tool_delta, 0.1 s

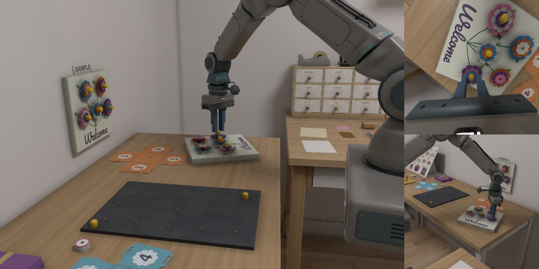R 48 315 1141, -1 100 1, -76 0 -65, 21. Base. Camera 1175, -1 28 96, 100 2 0

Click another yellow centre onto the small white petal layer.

R514510488 B500500500
